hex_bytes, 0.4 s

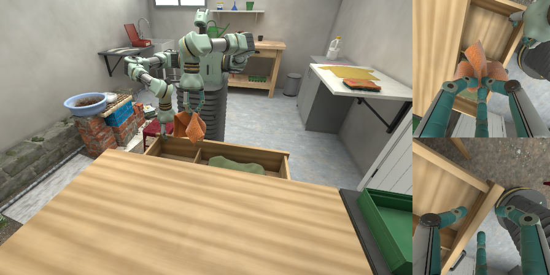R -189 540 811, 0 100 0, 24 0 97, 60, tips 0 -38 146, 33 19 147, -33 19 147. L -59 345 693, -4 99 -16, -57 11 82, 7, tips 0 8 144, 7 -9 145, -13 -5 146. Base. Camera 1358, 0 57 82, 100 -1 0

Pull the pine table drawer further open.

7F47FC89980080080094780080080080080080080080080080E7EB80880880786FC55800800800800800800800800800800800800
